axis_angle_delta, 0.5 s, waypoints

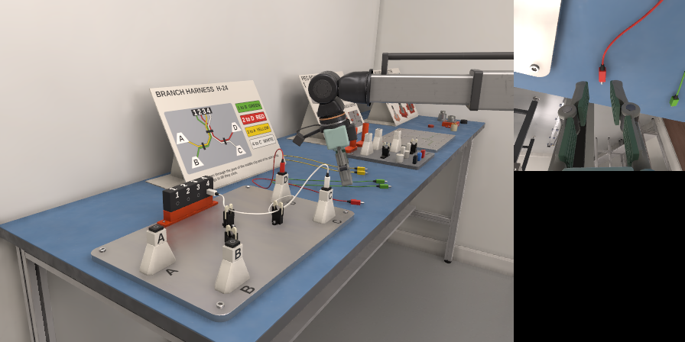R 768 178 71, -26 -13 -96, 41 -91 1, 25. Base. Camera 391 1114 383, 54 -79 -29, -82 -57 2

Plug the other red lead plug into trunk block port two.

position: -1.7 -1.4 -4.9; rotation: -0.36 0.93 0.00 9.1
base: 0.0 0.0 0.0
